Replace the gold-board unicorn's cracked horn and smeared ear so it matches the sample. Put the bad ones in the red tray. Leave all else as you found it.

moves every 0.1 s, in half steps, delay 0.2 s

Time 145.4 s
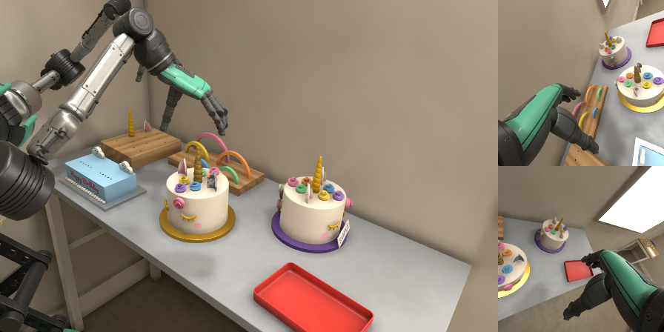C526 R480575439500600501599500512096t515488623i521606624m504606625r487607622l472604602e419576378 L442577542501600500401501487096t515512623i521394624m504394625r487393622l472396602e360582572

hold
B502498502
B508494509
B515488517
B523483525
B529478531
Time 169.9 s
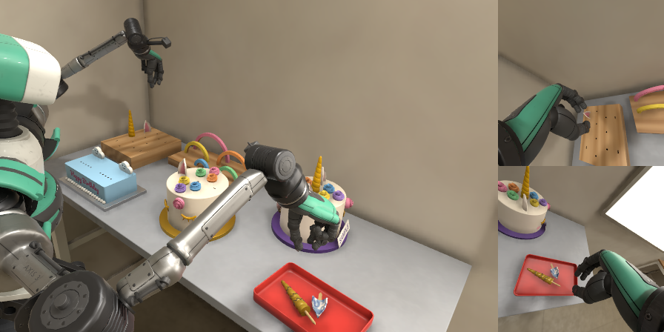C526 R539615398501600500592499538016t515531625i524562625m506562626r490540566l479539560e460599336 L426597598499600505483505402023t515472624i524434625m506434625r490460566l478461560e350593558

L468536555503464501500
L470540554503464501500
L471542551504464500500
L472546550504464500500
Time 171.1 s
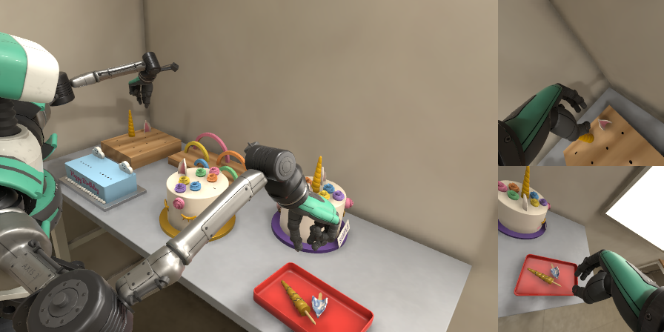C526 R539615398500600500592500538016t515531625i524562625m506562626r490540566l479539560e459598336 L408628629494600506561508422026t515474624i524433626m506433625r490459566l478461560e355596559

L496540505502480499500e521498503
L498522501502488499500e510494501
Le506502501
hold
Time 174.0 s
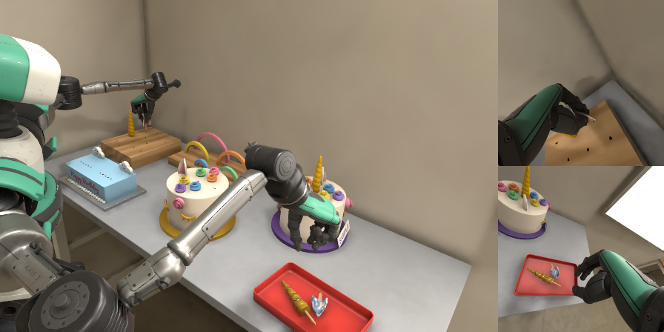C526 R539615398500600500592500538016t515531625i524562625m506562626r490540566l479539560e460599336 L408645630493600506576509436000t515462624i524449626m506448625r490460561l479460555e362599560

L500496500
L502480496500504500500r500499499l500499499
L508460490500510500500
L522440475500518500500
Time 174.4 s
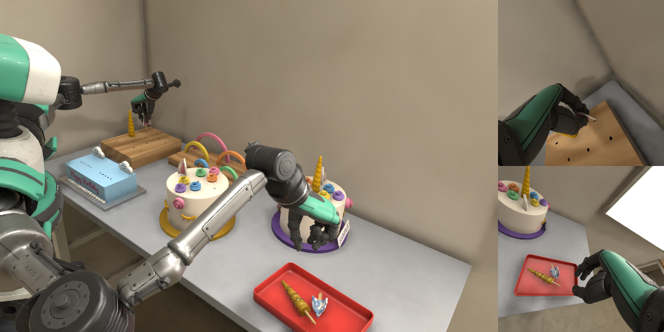C526 R539615398500600500592500538016t515531625i524562625m506562626r490540566l479539560e460599336 L408645630493600506576510436000t515462624i524449626m506448625r490460559l479460554e362599560

L537428458500524500500i499504499r499499499l500499499
L551430445500528500500e496480500
L559442432500528500500
L564452425500528500500
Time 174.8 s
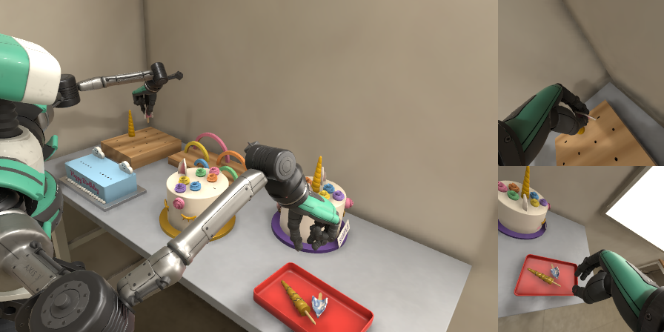C526 R539615398500600500592500538016t515531625i524562625m506562626r490540566l479539560e460599336 L413633625494600507568510427000t515462624i524449626m506448625r490459558l478459553e360597560

L565460422498528501500
L566464421498528501500
L567470418498528501500
L565474415499528498500e525484499
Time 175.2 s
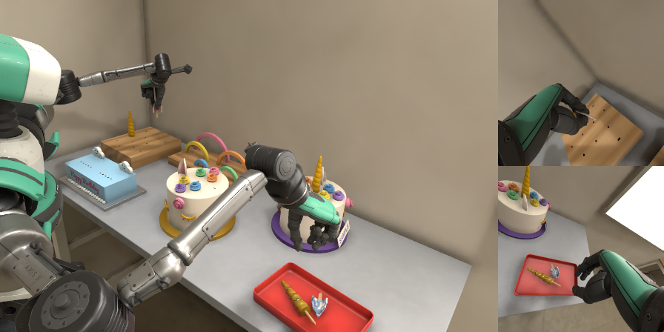C526 R539615398500600500592500538016t515531625i524562625m506562626r490540566l479539560e460599336 L426622610495599509551510414000t515462624i524449626m506448625r490458558l478458552e362594560

L564478413499528498500e527476497
L561478413497528499500e530474495
Re499500498 L561482413498528501500e535478492
L560484411500530500500e535480492
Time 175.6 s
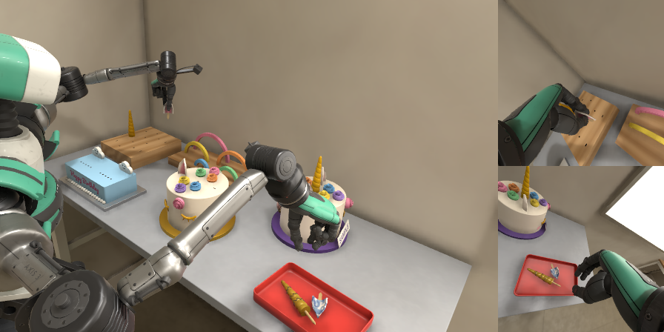C526 R539614398500600500592500538016t515531625i524562625m506562626r490540566l479539560e460598336 L441616591497599510532510406000t515462624i524449626m506448625r490458558l478458552e367591559

L559486409500530500500e541484491
L558484407497528499500e542480488
L554488405497528499500e542468484
L550488403499528498500t502492498i499505498e537458479
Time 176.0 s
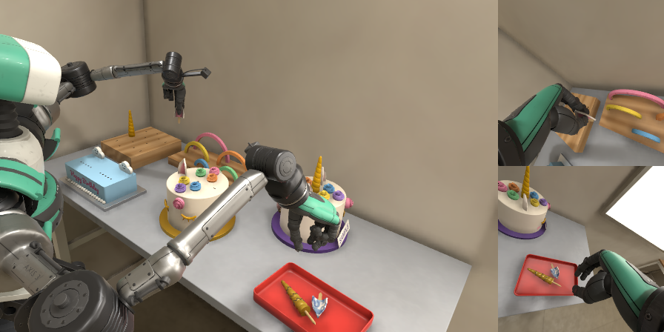C526 R539615398500600500592500538016t515531625i524562625m506562626r490540566l479539560e460598336 L454612572499599511510511401000t515462624i524449626m506448625r490458558l478458552e375587557

L547488402500528500500e535446473
L546492403498528501500e535444469
L545492401498528501500e539456468
L542494401499528498500e543474471
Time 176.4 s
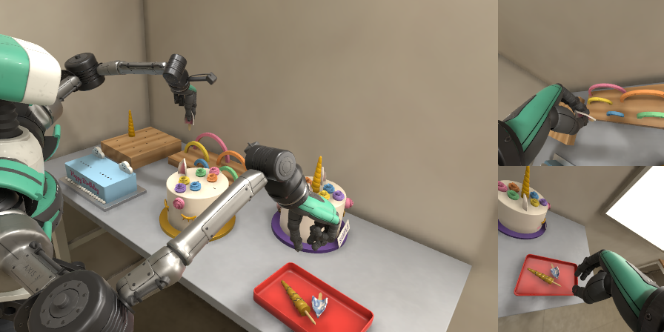C526 R539615398500600500592500538016t515531625i524562625m506562626r490540566l479539560e460598336 L467610548501599510487510401000t515462624i524449626m506448625r490458558l478458552e386575551

L542496401499528498500e546484471
L541500399497530499500e548486468
L540500397500530500500e549488465
L537504397500528500500e548492463
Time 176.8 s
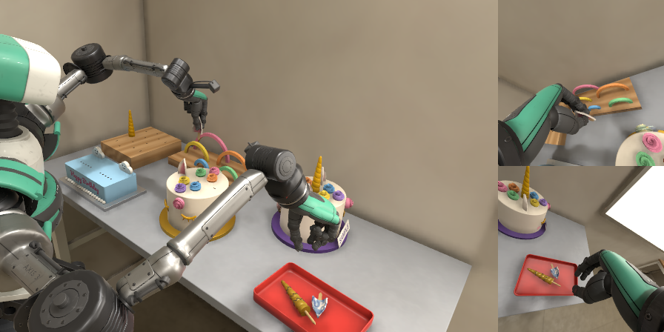C526 R539615398500600500592500538016t515531625i524562625m506562626r490540566l479539560e460598336 L475609529503599510469510405000t515462624i524449626m506448625r490458558l478458552e394571546

L535508398499528498500e547494461
L534516399497528499500e546496460
L530520401497528499500
L524532414500526500500
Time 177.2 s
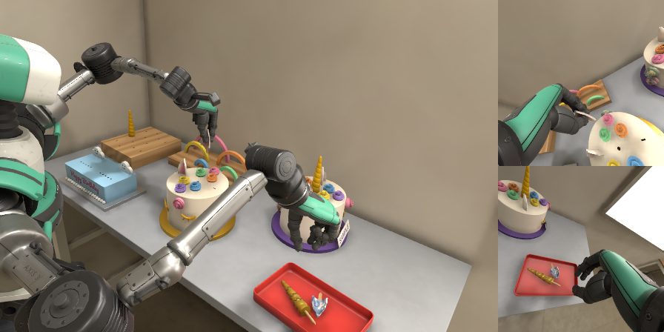C526 R539615398500600500592500538016t515531625i524562625m506562626r490540566l479539560e460598336 L484610507505599509449510414000t515462624i524449626m506448625r490458558l478458552e404568538

L517540433500522500500
L509542461499516498500
L505538485499510498500
L501524497
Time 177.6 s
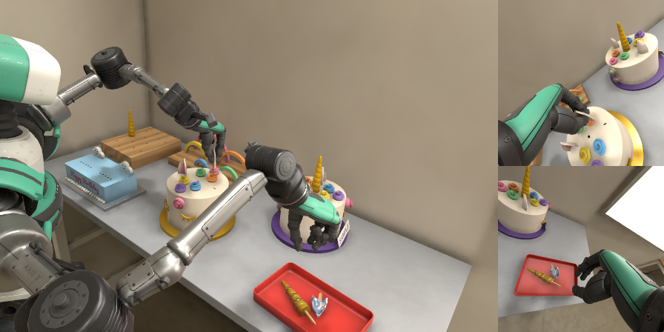C526 R539615398500600500592500538016t515531625i524562625m506562626r490540566l479539560e460598336 L489616488506600508434510425000t515462624i524449626m506448625r490458558l478458552e413570530

hold
hold
hold
hold
